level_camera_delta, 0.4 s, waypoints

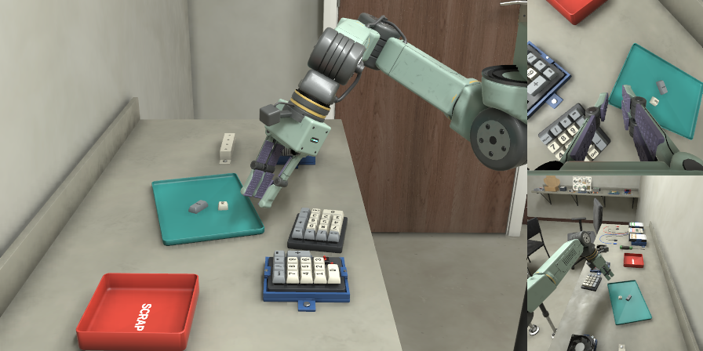R -7 420 919, -47 87 -11, -59 -23 78, 22. Base. Camera 498, 0 39 92, 100 1 0

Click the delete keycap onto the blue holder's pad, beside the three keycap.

R441513579494554462500 B500500500
